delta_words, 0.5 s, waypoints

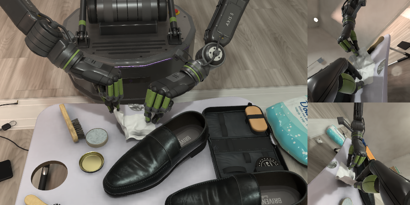R -96 549 589, 22 92 -31, 97 -23 0, 0, tips 14 41 126, 16 52 126, 6 45 62, -10 43 56, -22 42 51. L -4 604 603, -34 81 -47, 74 54 40, 0, tips 15 -38 124, 16 -56 126, 6 -44 75, -10 -40 66, -22 -39 60. Camera 883, 0 67 74, 100 0 0

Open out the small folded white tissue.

R left 33 down 22 near 2 tipnear 4 ccw 1 tipleft 2t503522492i504479492m500500500r500500500l501499501 L right 1 down 3 tipaway 0 open 5t499508502i500500500m500500500r500500500l500500500
